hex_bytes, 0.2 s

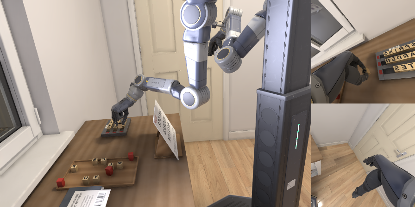R 328 216 1304, 0 100 0, -46 0 89, 96, tips 15 -12 123, 21 106 124, 4 106 125, -13 107 122, -28 104 102. L -229 462 1028, -13 99 -1, 95 13 30, 7, tips 15 -31 124, 16 -61 125, 6 -45 63, -10 -42 56, -22 -41 51. Base. Camera 550, -4 34 94, 99 10 0

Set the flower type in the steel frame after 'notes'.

800800800800800800000800800800800800800800800800800800800800800800A4988A86882F809A84FFF800800800800800800800800800800800800800800800800800800
